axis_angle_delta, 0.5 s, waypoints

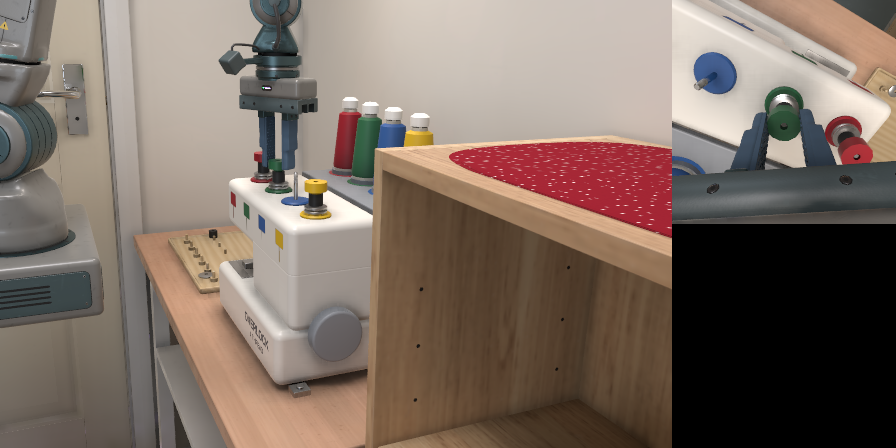R 429 -157 972, 0 0 -100, -52 85 0, 27. Camera 114 -1116 1160, 38 88 -27, 92 -39 2

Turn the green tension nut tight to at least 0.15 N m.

position: 0.0 0.0 0.0; gripper: 4.3
